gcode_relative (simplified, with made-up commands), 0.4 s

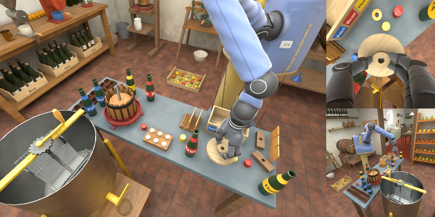R 626 -604 160, 1 0 -100, 99 10 1, 37, tips 0 -31 176, 15 28 177, -15 28 177. Base. Camera 919 -941 824, -65 12 -75, 18 98 1

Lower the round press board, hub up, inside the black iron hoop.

G91 G1 X-29.7 Y-34.6 Z99.1 A0.0 B0.0 C0.0 S22.5
